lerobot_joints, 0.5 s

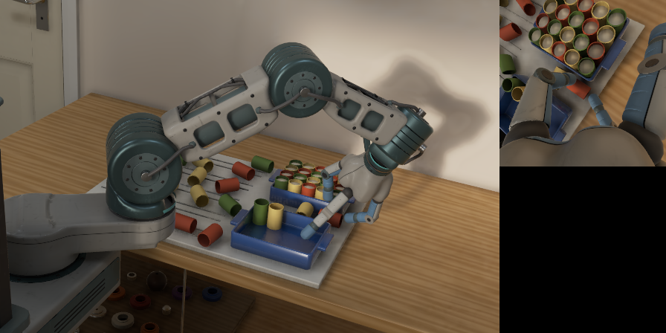R joints 54 3 53 73 -55 52 94, 547 -377 60, 33 41 -85, -18 -85 -49, 40, tips 0 -29 157, 124 0 138, 0 29 158, -124 0 138. Torso joints 536. Base. Camera -736 -620 764, 85 29 -44, 37 -93 9
{"j1.pos": 54.0, "j2.pos": 2.8, "j3.pos": 52.5, "j4.pos": 72.5, "j5.pos": -55.0, "j6.pos": 52.1, "j7.pos": 94.2, "grip.pos": 25, "thumb_x.pos": 0.0, "thumb_y.pos": -29.4, "thumb_z.pos": 157.5, "index_x.pos": 123.8, "index_y.pos": 0.0, "index_z.pos": 138.0, "middle_x.pos": 0.0, "middle_y.pos": 29.2, "middle_z.pos": 157.6, "ring_x.pos": -123.7, "ring_y.pos": 0.0, "ring_z.pos": 138.4, "t1.pos": 535.9, "forward.pos": 0.0, "left.pos": 0.0, "turn_left.pos": 0.0}

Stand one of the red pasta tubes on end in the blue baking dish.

{"j1.pos": 53.4, "j2.pos": 2.2, "j3.pos": 50.7, "j4.pos": 78.9, "j5.pos": -50.3, "j6.pos": 48.7, "j7.pos": 89.7, "grip.pos": 24, "thumb_x.pos": 0.0, "thumb_y.pos": -26.9, "thumb_z.pos": 157.5, "index_x.pos": 123.3, "index_y.pos": 0.0, "index_z.pos": 138.4, "middle_x.pos": 0.0, "middle_y.pos": 26.7, "middle_z.pos": 157.5, "ring_x.pos": -123.3, "ring_y.pos": 0.0, "ring_z.pos": 138.5, "t1.pos": 536.0, "forward.pos": 0.0, "left.pos": 0.0, "turn_left.pos": 0.0}
